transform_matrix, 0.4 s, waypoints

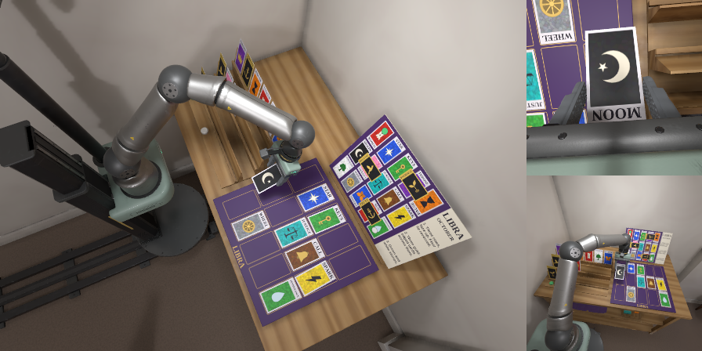R 499 -252 932, -31 1 -95, 2 100 1, 67. Camera 301 -595 1860, 16 35 -92, 91 -41 0
matrix: -0.951 0.016 -0.309 0.499 0.014 1.000 0.010 -0.252 0.309 0.005 -0.951 0.932; gripper: 0.067

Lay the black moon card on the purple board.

matrix: -0.859 0.011 -0.512 0.509 0.007 1.000 0.010 -0.272 0.512 0.005 -0.859 0.857; gripper: 0.065
